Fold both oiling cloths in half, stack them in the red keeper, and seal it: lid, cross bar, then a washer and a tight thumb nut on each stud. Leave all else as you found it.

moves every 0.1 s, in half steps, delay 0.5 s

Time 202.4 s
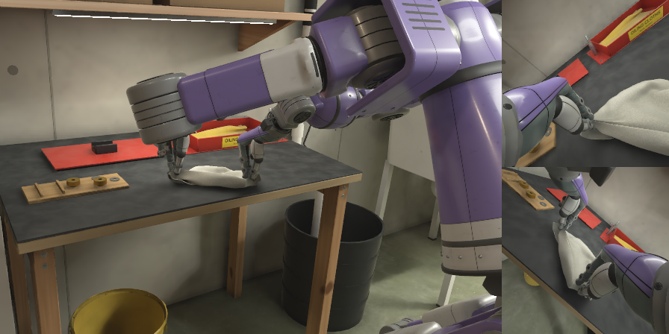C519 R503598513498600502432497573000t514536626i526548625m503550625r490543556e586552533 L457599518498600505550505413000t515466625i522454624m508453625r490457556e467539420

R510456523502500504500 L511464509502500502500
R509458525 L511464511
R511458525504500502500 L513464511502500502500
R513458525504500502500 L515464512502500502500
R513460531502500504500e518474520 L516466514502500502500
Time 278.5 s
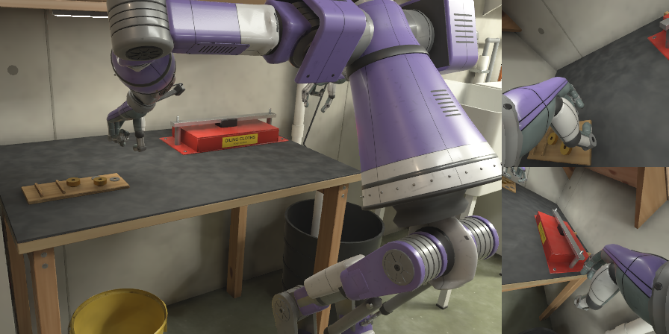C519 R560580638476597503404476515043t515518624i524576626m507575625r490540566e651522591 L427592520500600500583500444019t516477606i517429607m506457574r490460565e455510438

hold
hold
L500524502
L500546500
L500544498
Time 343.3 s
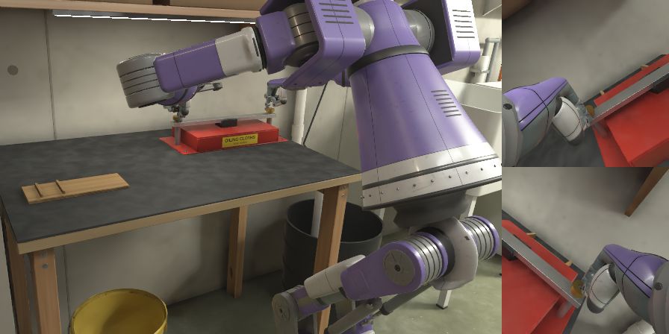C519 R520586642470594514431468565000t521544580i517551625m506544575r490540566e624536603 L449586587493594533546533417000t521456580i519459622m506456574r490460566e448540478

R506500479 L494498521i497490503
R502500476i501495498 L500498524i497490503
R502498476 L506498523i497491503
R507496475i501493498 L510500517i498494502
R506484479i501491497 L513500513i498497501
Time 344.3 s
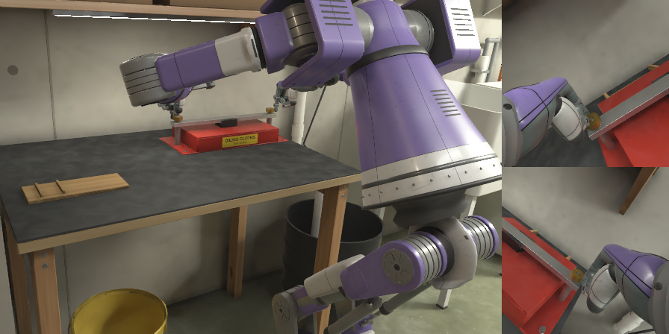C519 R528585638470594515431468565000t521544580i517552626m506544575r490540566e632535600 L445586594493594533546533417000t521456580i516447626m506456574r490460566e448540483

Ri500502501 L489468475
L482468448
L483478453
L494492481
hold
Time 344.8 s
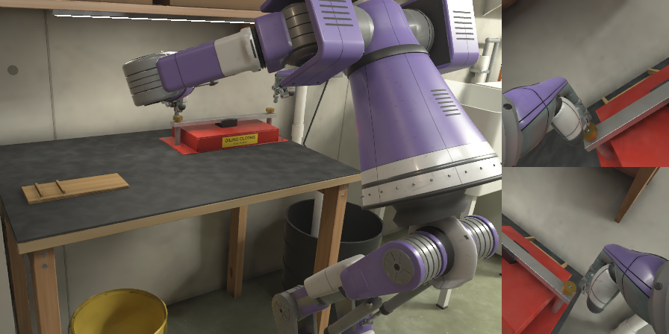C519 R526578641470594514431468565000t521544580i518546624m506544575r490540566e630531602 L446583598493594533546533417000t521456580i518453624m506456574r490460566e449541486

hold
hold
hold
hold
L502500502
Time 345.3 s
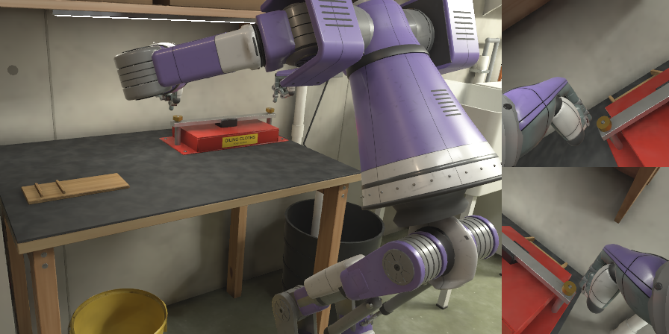C519 R526578641470594514431468565000t521544580i517548625m506544575r490540566e630531602 L444578589493594533546533417000t521456580i518453624m506456574r490460566e447536478

hold
L502500502
Le498494502
hold
hold
Lt500499507i499490503m500500504
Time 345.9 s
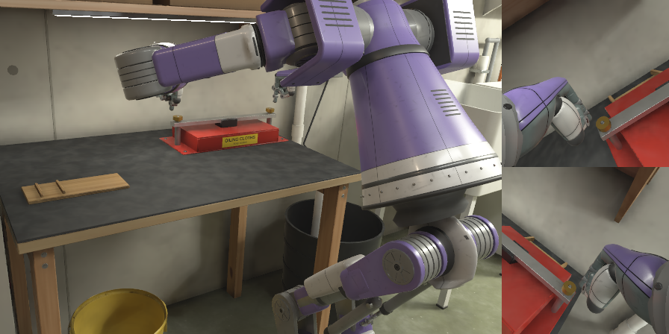C519 R526578641470594514431468565000t521544580i517548625m506544575r490540566e630531602 L444578590493594533546533417000t521456580i518453624m506456574r490460566e447536478

Lt498507527i499473505m499495523
Lt496530542i502455503m498472544
Lt495553534i506454498m498448543
Lt496547516i505472497m498449526
Lt498528501i505483496m503463507
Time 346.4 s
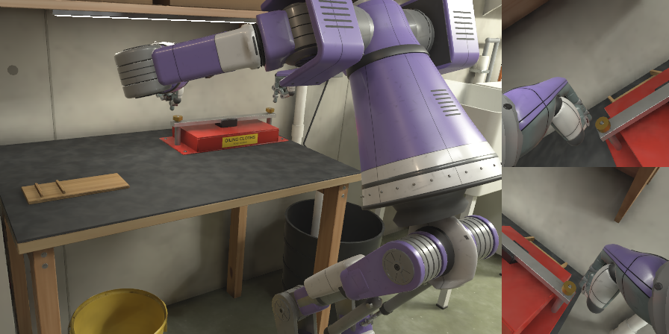C519 R526578641470594514431468565000t521544580i517548625m506544575r490540566e630531602 L444578590493594533546533417000t521456581i518453624m506456574r490460566e447536479

Lt499511498m503483500
hold
hold
Lm500499500
Rt500501508i499508502m500499504
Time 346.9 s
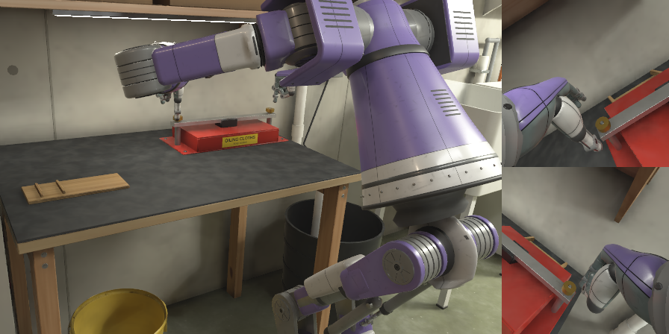C519 R526578641470594514431468565000t521544580i517548625m506544575r490540566e630531602 L444578590493594533546533417088t515505625i522400626m504405626r490460566e447536479

Rt498492529i500527504m499503521
Rt496468542i501544502m499525542
Rt495449533i506545498m500549543
Rt497455515i506532496m501557527
Rt498472501m501536508
Rm501519501
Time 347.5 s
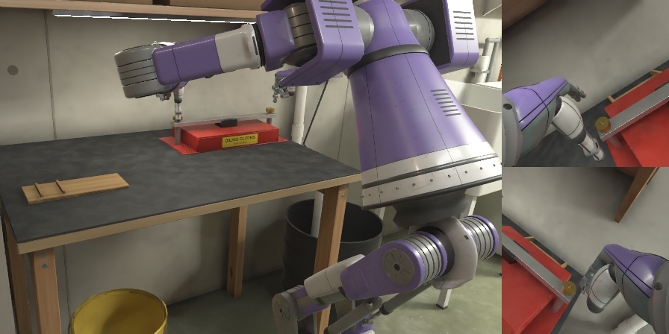C519 R526578641470594514431468565000t521544582i517550625m506544575r490540566e630531602 L444578590493594533546533417096t515512623i524394624m507394625r490460566e447536479

Rt500496499
R500500500500498500500t500503501i501498501m500496500 Lt500493501i500503501m500503500
R496502500499486494500t500510501i501492500m500489499 L502500502494494499500t500487501i500508501m500509500
R494504499501472490500t500512501i501489500m500489499 L507502505490486497500t500485501i500511501m500512500
R492502499501468490500t500512500i500490500m500489500 L509504507487484495500t500487500i500512500m500512500
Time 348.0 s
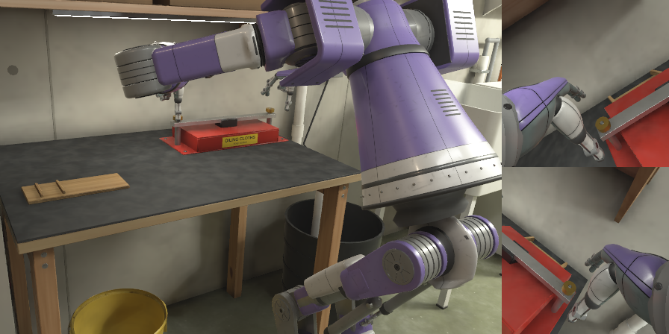C519 R526578641470594514431468565095t515492624i523604625m506600626r490540566e630531602 L444578590493594533546533417096t515512623i524394624m507394625r490460566e447536479

R494502499499468490500t500510500i500490500m500487501 L507502507485484495500t500487500i500511500m500512500
R492500499499466488500t500511500i500488500m500488500 L507502505485484495500t500486500i500511500m500512500
R492502499501466488500t500512500i500490500m500488500 L507504505487484495500t500492500i500512500m500512500
R492502499501468488500t500510500i500491500m500495500 L507504507487482495500t500499500i500506500m500507500
R492502499499468488500t500503500i500495500m500495500 L509502507487482495500t500495500i500501500m500501500
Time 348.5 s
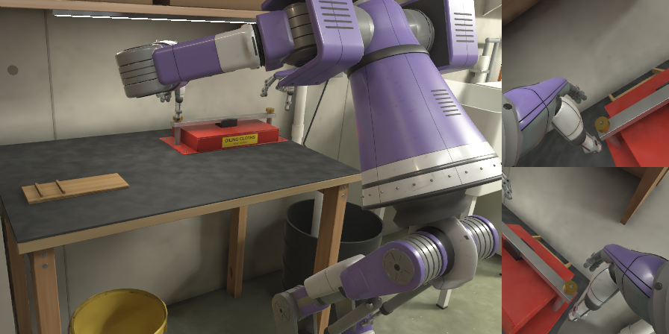C519 R525578641472595511423471557083t515498625i524595626m506596625r490540566e629528603 L445578590492595529550529419083t515500624i524402626m507402625r490460566e447536481

R492502499499468490500t500502500m500498500 L507504505485484495500t500499500i500502500m500502500
R492504497501466490500i500498500m500497500 L505504506485486495500
R492502497501466488500t500509499i500495499m500495499r500501498 L505506506489488495500t501493499i500507499m500506499r500500498
R494502497501466488500t500502500i500499500m500499500r501500500e459500508 L504508504492490497500t500499500i500503500m500503500r500500501
R494506497501468488500i500501500m500501500r500500501 L502510502494494497500t500494500i500503500m500503500r499500500e502494516
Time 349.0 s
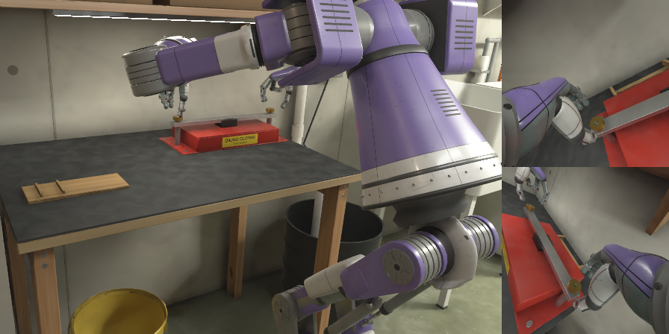C519 R523579640481598504407481530050t515514625i524580626m506579625r490540566e623523605 L447579591493599516564516425050t515485624i524420626m506420625r490460566e448537491

R494506499501472490500t500497500 L500512502496498496500t500503500i500499500m500500501r500500501e501496508
R494512499499484492500 L498512500t500503500
R496520498499496492500m500501500 L502514500498500498500i500499500m500499500
R498522498501500492500 L500514500496500496500
R500520500501500494500 L500514500
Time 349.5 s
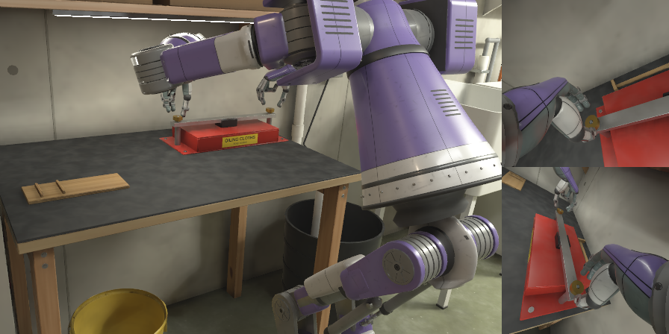C519 R522580639491600499400491499038t515521624i524574625m506574625r490541565e614524607 L448581592497600504574505433040t515479624i524424625m506424625r490460565e450537499

hold
R500504500
hold
hold
Rt500503500i500497500m500497500 Lt500497500i500503500m500503500
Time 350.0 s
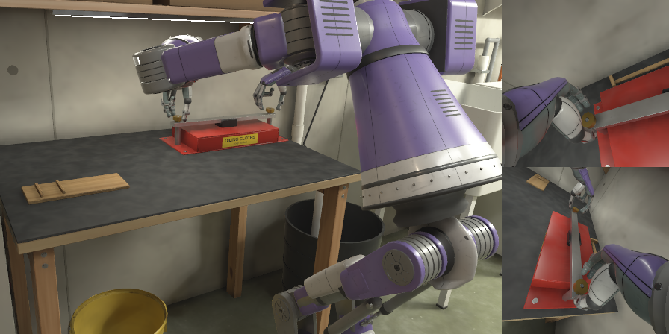C519 R521584639499600499401499486044t515518624i524576625m506576625r490540566e606525608 L448584592499600500574501433044t515482624i524424625m506424625r490460566e451537501

Rt500505500i500495500m500495500 Lt500495500i500505500m500505500
Ri500495500m500495500 Lm500505500
Rt500504500i500495500m500495500 Lt500496500i500505500m500505500
Rt500504500i500495500m500495500 Lt500497500i500505500m500505500
Ri500495500m500495500 Lt500497500i500505500m500505500
Rt500504500i500495500m500495500 Lt500497500i500505500m500505500
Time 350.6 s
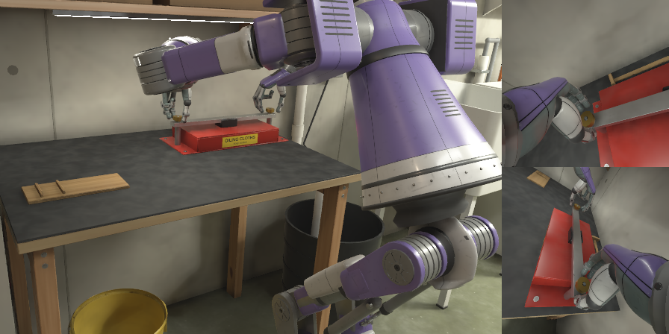C519 R521585639500600499401500486041t515519624i524574625m506575625r490540566e606526608 L448585592500600500574500433041t515481624i524425625m506425625r490460566e451538501

Rt500504500i500495500m500495500 Lt500496500i500505500m500505500
Rt500501500i500499500m500495500 Lt500501500i500505500m500505500
Rt500505499i499497499m500498499r500500499 Li500505500m500501500
Rt501517495i499491497m500493496r500500497 Lt500493498i499502499m500503498
Rt502522493i498489496m500491495 Lt501480495i499506497m499507496r500500498
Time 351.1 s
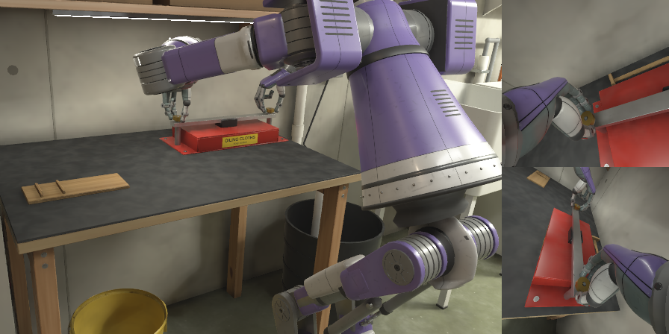C519 R521585639500600499401500486027t515525624i524567626m506567625r490540566e606526608 L448585592500600500574500433028t515476624i524433625m506433625r490460566e451538501

Rr500500497 Lt502477494i498509497m499510496r500500497
Ri498489497m499490497r500500497 Lt502480495i499510497
R500498500500502500500 L498500500500502500500t502480494i498510497m500510496r500500497
R500498500500516500500r500500497 L498500502500516500500r500500497
R500500500500528500500 L498500502500530500500t502479494m500510496
R500500502500534500500m500491496r500501497 L500500500500536500500t501475492i498511496m500511495r500500497
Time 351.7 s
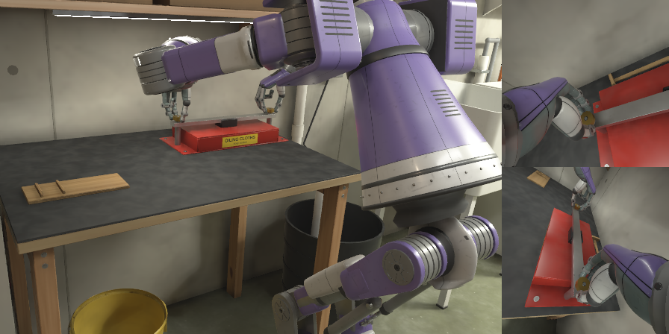C519 R521585639500600499401500486022t516528624i524564625m506564625r490540564e606526608 L448585592500600500574500433022t515474624i524437625m506436625r490460565e451538501

R498500502500536498500 L498500502500538500500t501473491i498512496m500512495
R500500502502536498500e514476501 L498500502500540500500t499472490i498513495m500513495r500499497
R500500502502536500500t505523493i498488496m500490496r500501498 L498500502500540500500
R500500502500534500500t507525491i497486495m500489495 L498500502502538500500m499511495
R500500502500536500500t508528490i497484495m500488495 L498500502502538500500t496472490i499512496r500499499
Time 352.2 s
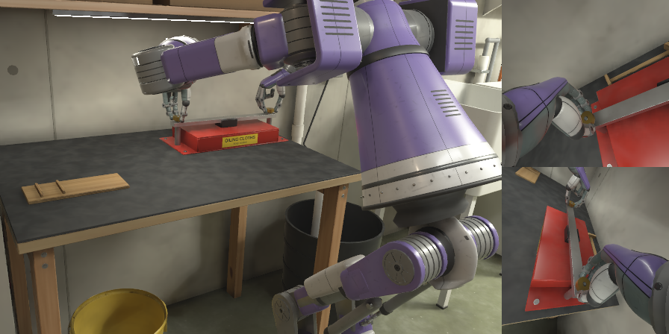C519 R521585639500600499400500497021t514528624i524564625m505563625r490540560e608525608 L448585592500600500566500425021t517474624i523438625m506437625r490460561e450537499

R498500500500536500500t507521493i497488496m500493497r500501499 L498500500500538500500
R498500500500536500500t508522493i497487496m500492497e494486503 L498500502500538500500t494472490r500499499
R500500500500536500500t510525491i497486495m500491496 L498500502500538500500e498492500
R498498498500536500500t511528489i497485494m500489495 L498500502502540500500
R498500498498536498500 L496500502502540500500t492472490r500499500
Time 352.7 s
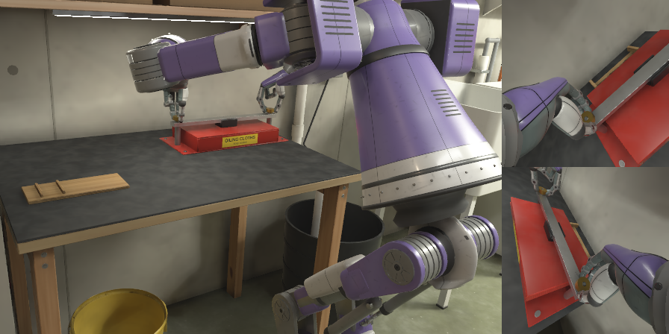C519 R521585639501600499405501530019t512529624i525564625m506562624r490542557e612520608 L449585592500600500535500406019t520473624i523439625m506439624r490459557e448536495

R498500500498534500500t512528489m499489495 L496500502500538500500
R498498500500536500500 L496500502500540500500
R498498500500538500500 L496500504500538500500t490472489m501509496
R496498500500536498500t514528489 L498500504500524500500
R498498500500538498500 Lt487472489
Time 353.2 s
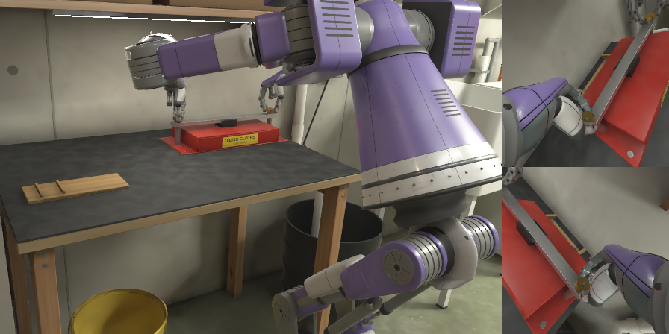C519 R521585639500600499420501560019t510529623i524563625m507562624r490543556e611518608 L449585592500600500499500400018t521473624i523439625m505440624r490458556e448534494

R496498498500538500500t516528489i497484495e474500501
R496500498500534500500t517528489i497483494m500493497 L496500502t486472489
R494498497500522500500
Rm500499500 Lt485472488i499511496m500508497
hold
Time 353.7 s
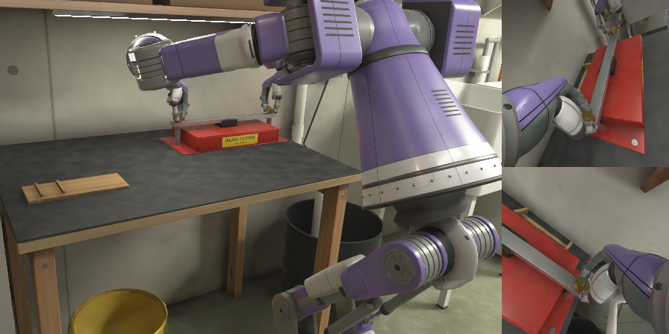C519 R521585639500600499444501583018t509530623i524563625m506561624r490543556e608519608 L449585592500600499469500405018t522473624i523439625m506440624r490457556e449535498

Rt517527489i496483493
R487498495498502500500 L496500504502504500500
R487498495498512500500 L496500504502516500500
R487498495498524500500t518527489 L496500504500528500500
R487500495498532500500 L496500504500534500500
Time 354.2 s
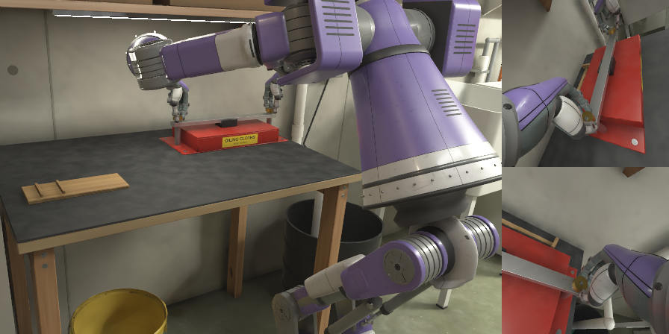C519 R522586640500600500465500594013t510531623i524563625m506556622r490543556e604519608 L449585592500600499469500405018t522473624i524439625m506440624r490457556e449535498

R487498495500532500500e466496500 L496500504500536500500
R485498495500534500500 L494500505502536500500
R486498497498534500500 L493500507502536500500i498508497m501510495
R486498497498534500500t509527490i499483495m500492497 L495500507500536502500
R486498497500534500500 L495500507500536502500
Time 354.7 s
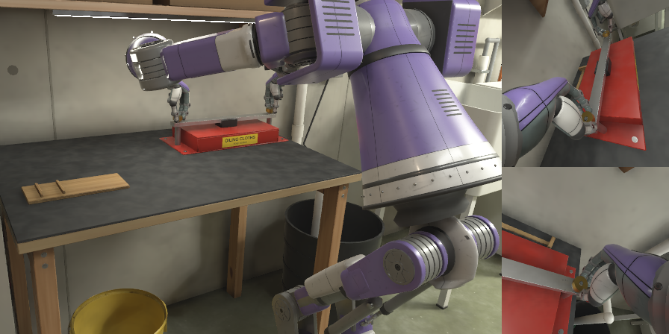C519 R523586640501600499474501597013t510531623i523563625m506556622r490543556e602520608 L449585592500600500459500409018t521473624i524439625m506439624r490457556e450535499

R484498498500532502500 L495500507500536500500
R483500496498530500500t512522491i497482494m499495498 L491500509500532500500t496474491i498509497m498512495
R484500498498518500500 L491498511502520502500
Rt513519493i496483494m500494498
hold
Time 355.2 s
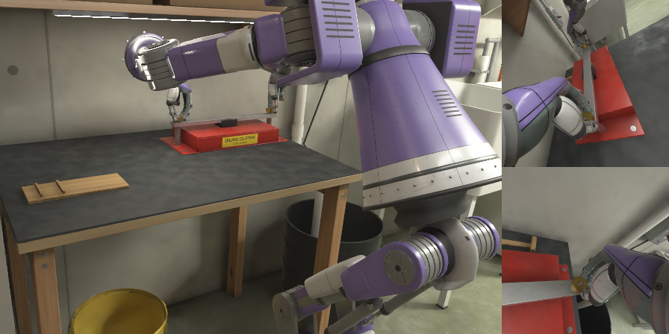C519 R523586639501600499505501600008t508535622i523562625m506553621r490543556e595521608 L450585592500600500433500426018t523472624i524440624m506438625r490457556e452536507

R483500496
Rt514515494i496484494 L493500511500500500500t495483494i498507497m500509496
Rt511502500i498492497m498497498r500499502 Lt497494499i499503499m500503499
Rt509482506i500508500m499511501r500499505 Lt499501500i500499500m500499500
Rt508468507i501514500m500518501r500498509 Lt499501500i500499500m500498500
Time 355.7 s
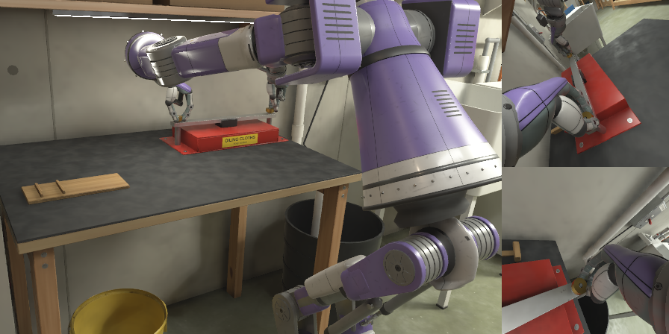C519 R523585640501600500527500596000t503544619i525559625m505550621r490543556e589522607 L450585592500600500419500442013t527468623i524440624m506438625r490457556e455535514

Rt509465507i501517500m500517500r500498508 Lt497501500i500499500m500498500
Rt507461506i500514500m500513500r500499505 Lt496501500i500499500m500497500
Rt510458505i500507500 Lt493505500i500494500m500494500r500501501
Rt513454504 Lt487512501i500486500m500489500r500501505
Rt516451504 Lt484515501i500486500m500489500r500503506
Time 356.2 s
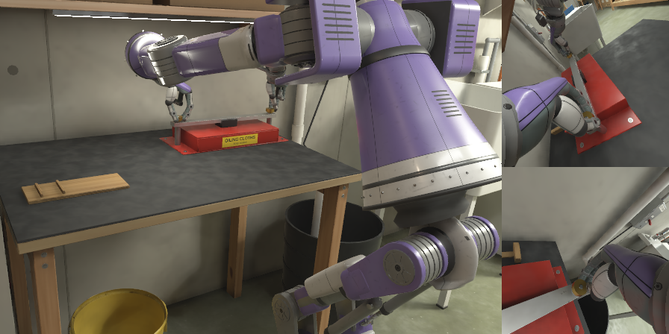C519 R523585640501600500527500596000t504549617i523559625m507558625r490542558e589522607 L449585592500600500418500442016t530469623i524439625m506438625r490457556e456534515

Rt520450503 Lt485513500i500492500r500502507
Rt525463500 Lt493503500r500501505
Rt502508501 Lt499498501m500499501
Rt493522503 L502498500r500500502
Rt490523502 Lt501498500
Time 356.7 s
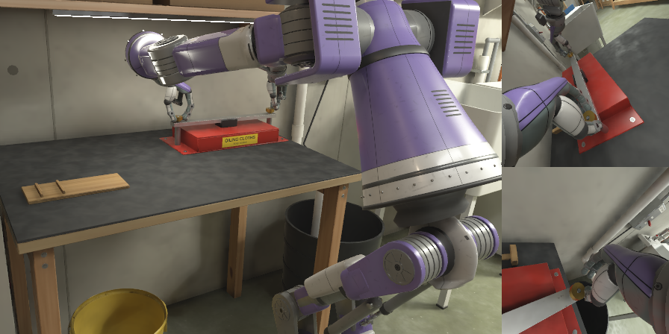C519 R524585642501600501527499596024t505538618i524577625m507577625r490540566e590521607 L449585593500600500419500442031t527477623i524431625m506430625r490458558e456534515

hold
hold
Rt499502500
hold
R500498500 L500498500
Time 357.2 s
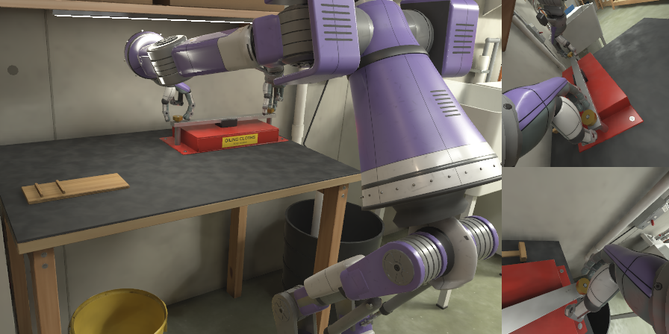C519 R521585639501600499526501597059t521503624i524577625m507577625r490540566e588522607 L449585593500600500419500442047t515485625i524423625m506423625r490460565e456534515

R500490500 L500490500e496488498
R500480500 L500480500
R500474500 L502474500
R500476500 L502476500
R500486500e498486500 L500484500
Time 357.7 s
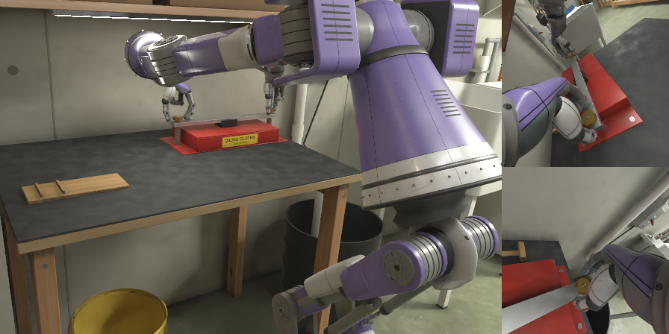C519 R521585639501600499526501597047t515516624i524577625m507577625r490540566e588522607 L449585593500600500419500442046t515484624i524423625m506423626r490460566e456534515

hold
hold
hold
R500500500500486500500 L500502500500486500500i500499500
R500502500500472500500t500505500i500497500m500498500 L500502500500472500500t500495500i500501500m500503499r500500499
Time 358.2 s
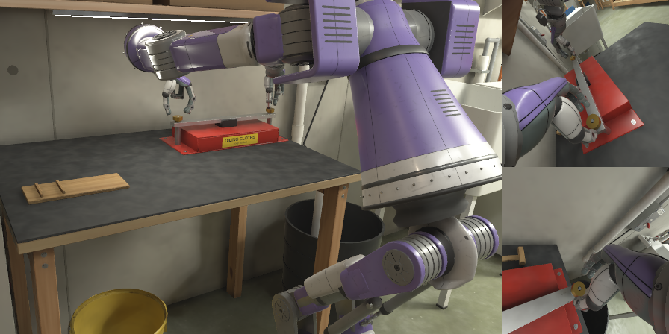C519 R521580639501600499526501597047t515516624i524577625m507577625r490540566e589520607 L449580593500600500419500442046t515484624i524423625m506423626r490460566e455531515

R500502500500466500500t500501500i500499500m500499500 L498502498500466500500t500499500m500501499r499500500
R500502500500464502500t500505500i499497500m500497500 L500502498502466500500t500495499i500502500m500503499r500500499
R500502500500466502500t500499500i500501500m499500500 L500504498502466500500t500501500i500500501m500499500r500500501
R500504500498466500500 L500504500500466500500
R500504500498466500500m500501500e526494503 L500504500500466500500
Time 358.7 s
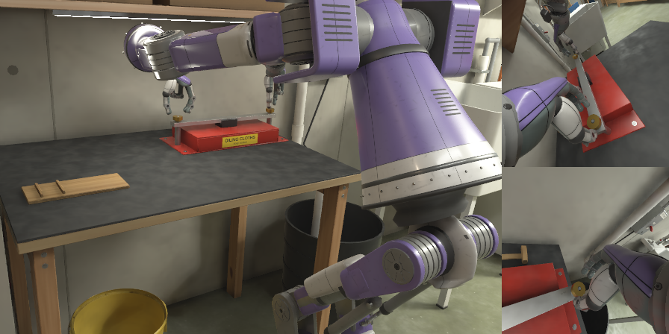C519 R521580639501600499519501598046t515516624i524577625m507577625r490540566e590518607 L449580593500600500423500436046t515484624i524423625m506423626r490460566e454531513

R500502500500466502500 L500502500500466500500e489496471
R500502500500466502500 L500504498500466500500
R500502500500466500500 L500502498502466500500
R500504500500466500500 L500506498500466498500
R500504498498468500500 L498502500500468500500
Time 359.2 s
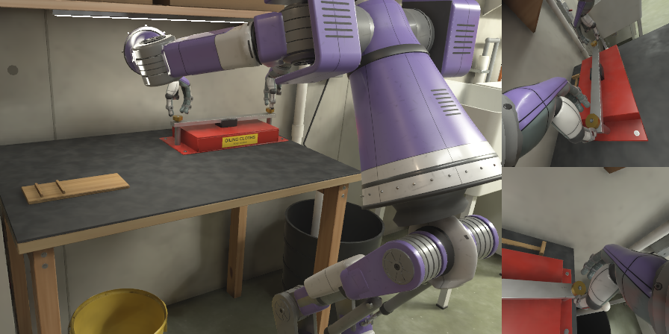C519 R521581639501600499486501599043t515518624i524576625m506576625r490540566e598518608 L449581593500600500448500415043t515482624i524423626m506424625r490460566e450533503

R500506500498472500500 L500506500500472500500
R500508500500478502500 L500508498500478500500
R500514500500486502500 L500514500500486500500
R500516500 L500518500
R500512500
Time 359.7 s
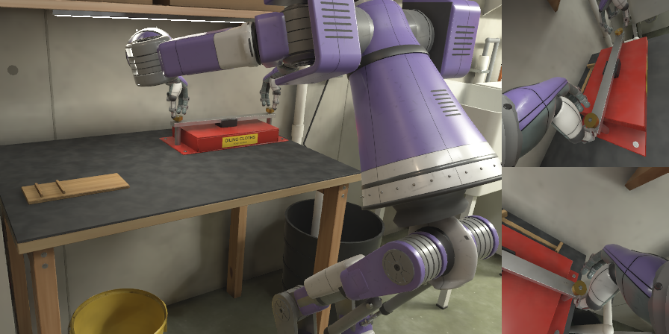C519 R521582639501600499455501589044t515518624i524576625m506576625r490540566e605518608 L448582592500600500478500403043t515482624i524423626m506424625r490460566e448533496

R500504500 L500504500
hold
hold
Rt500503500i500497500m500497500 Lt500498500i500504499m500502500
Rt500505500i500495500m500495500 Lt500496500i500506499m500504500
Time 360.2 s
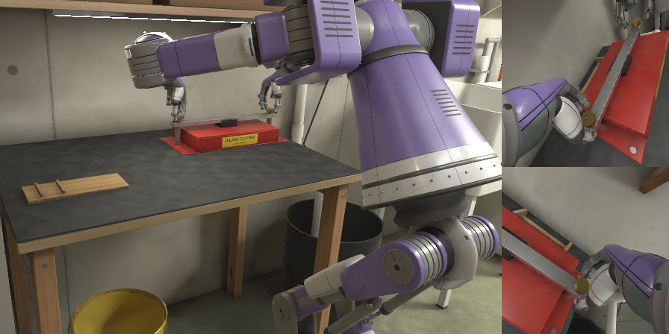C519 R521585639500600499442501582044t515518624i524576625m506576625r490540566e608519608 L448585592500600500492500400043t515482624i524423626m506424625r490460566e448533494

Ri500495500 Li500506500
Rt500504500i500495500m500495500 Lt500496500i500504500m500504500
Rt500504500i500495500m500495500 Lt500497500i500504500m500504500
Ri500495500m500495500 Lt500497500i500505500m500504500
Rt500504500i500495500m500495500 Lt500496500m500504500
Rt500499500i500495500m500495500 Lt500496500i500504500m500504500
Ri500495500m500495500 Lt500501500i500505500m500504500
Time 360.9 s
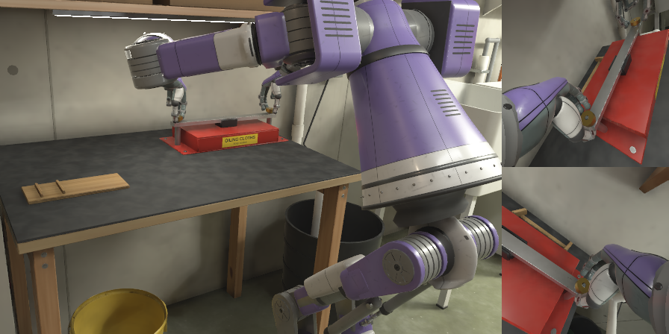C519 R521585639500600499443501582036t515522624i524572625m506572625r490540566e608520608 L448585592500600500492500400036t515479624i524429625m506427625r490460566e448534494

Ri500495500m500499500 Li500505500m500504500
Rt500508499i499497499m500497499 Li499500500m500504501
Rt501520495i498493497m499493496r500500498 Lm500504501
Rt502528491i498488495m499489494r500500497 Lt500499500i499501500m501500500
Rt501521494i498490497m499491496 Lt501488498i499508498m500504497r500500498
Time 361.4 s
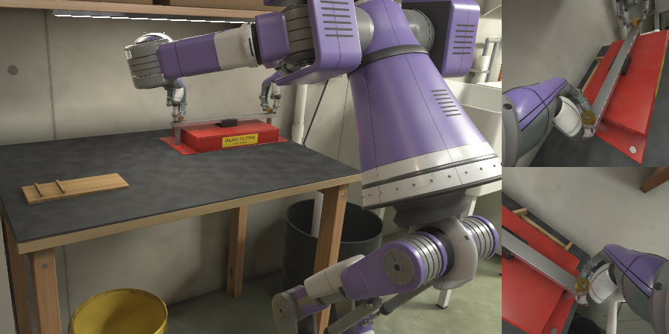C519 R521585639500600499443501582025t515524625i524565625m506565625r490540566e608520608 L448585592500600500492500400026t515475624i524435625m506433625r490460566e448534494

Ri498489496m500490496r500500497 Lt502477494i499514496m500510495r500500497
Ri498489497r500500497 Lt502475492i498515495m499512495
R500500502500502500500 L500500500500504500500t501480494i498512496m499509496r500500497
R500500500500516500500r500501497 L500500500500516500500r500500497
R500500500500532500500e478494502 L500500500500530500500
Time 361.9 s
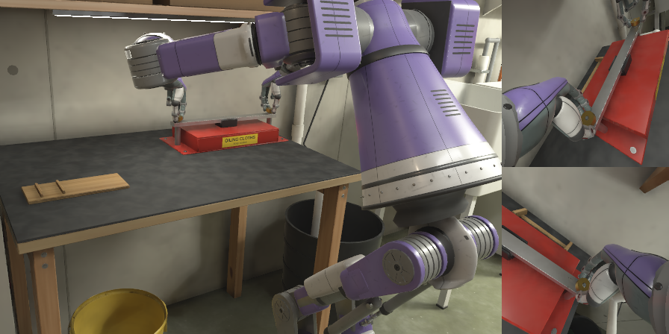C519 R521585639500600499443501582021t516527624i524562625m506563624r490540563e608520608 L448585592500600500492500400025t515477624i523436626m506437626r490460566e448534494

R500500502500538498500r500501497 L500500500500538500500r500500497e504498516
R502500502500538498500i499491497 L500498500500540500500t499480494i498513496
R502500502502540500500t506523493i498490496m499488495r500501498 L500500502500540500500t498477493i498515495m500510496r500499497
R504500502502540500500t508526491i498489495m499486494 L500500500500540500500t496474491i498516494m500510496r500499497
R504500502500540498500t509529490i497488495m499484493r500501499 L500500500500538500500t495473490i497517494
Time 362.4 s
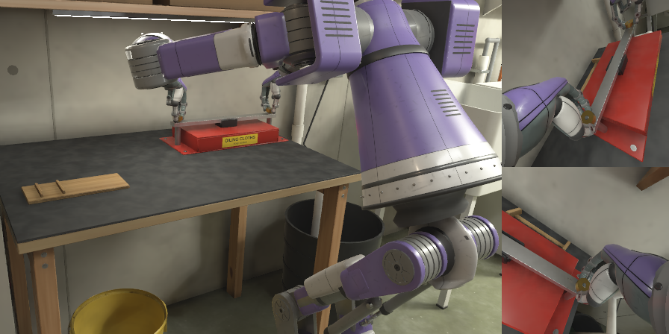C519 R521585639500600499450501586021t514526624i524562625m506563625r490541559e607520608 L448585592500600500483500401021t516474624i524438626m505438625r490460562e448534495

R502500502500540498500t510529490 L502500500500538500500t493473490r500499498
R502500502500540498500t512528490 L504500500500540500500i497518493
R504500502500538498500 L504500500500538500500
R506500499500524500500t515529490 L504498500500524500500
L506498497i497520493m501505498r500499500
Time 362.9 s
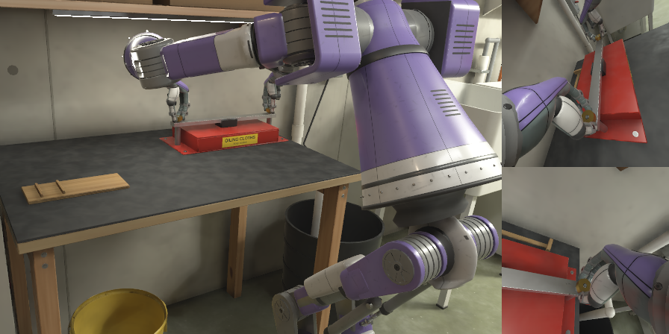C519 R520585639500600499484501599020t510527624i525560625m506563625r490542556e600520608 L448585592500600500449500414020t521473624i524437626m505440624r490459557e450534501

hold
Rt517529489
R500500500500504500500 L506500497498504500500
R500500500500514500500i497486495m499487494 L506500497498516500500
R500500500500526500500 L506500497498530500500
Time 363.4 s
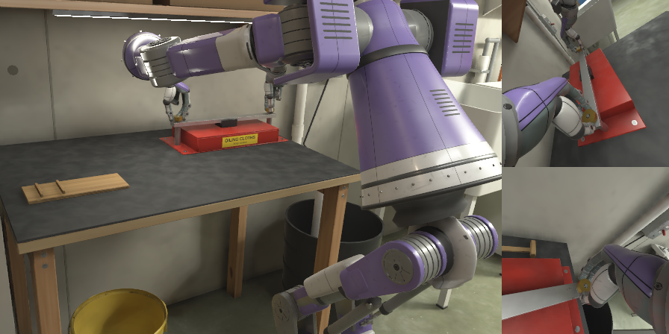C519 R520585639500600499511501599019t508528623i525560624m507564625r490543556e592522607 L448585593501600501428501431018t517472624i523435626m505443623r490458556e453534510

R498500500500532500500 L506500497498536500500t495474490i499521492
R498500500500532500500e467498493 L506500497498536500500
R498500500500520500500t517530489i497486495 L506500495498536502500
R498500500500508500500 L506500495498534502500t492474490m500503498
Rt520530488 L504500496498524500500
